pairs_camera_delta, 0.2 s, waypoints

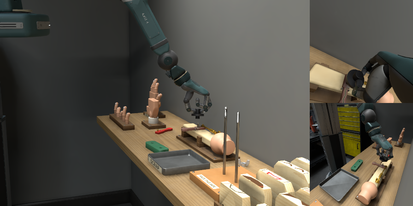R 164 41 1579, 2 98 19, 100 -2 1, 6, tips 18 32 107, 18 61 109, 6 44 63. Camera 458, 0 -98 -19

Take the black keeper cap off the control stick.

position x=-13 y=+14 z=-22 rotation rx=+2.0 ry=+5.4 rz=-3.8 grip=-6 thumb thumb_x=+0 thumb_y=+12 thumb_z=-7 index index_x=+3 index_y=-15 index_z=-8
